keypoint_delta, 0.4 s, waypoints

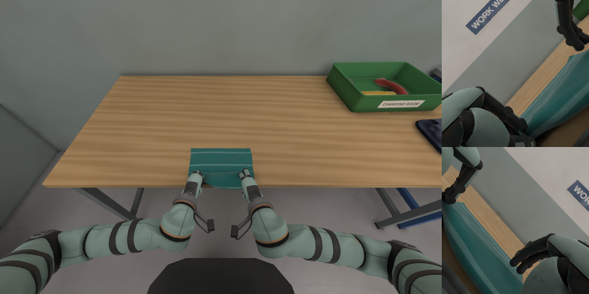R 74 514 247, -8 86 51, -13 -52 85, 48, tips 13 9 104, 18 70 105, 4 69 105. L -69 517 264, 7 84 54, -11 55 -83, 0, tips 15 -29 106, 22 -40 105, 4 -42 106. Base. Head 0 43. Camera 541, 0 78 62, 100 0 0

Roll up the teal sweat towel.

R501511496498500505498491510t500500500i500500500m500500500 L500500501500501499500501499t499480493i495509496m500506497 B500500500
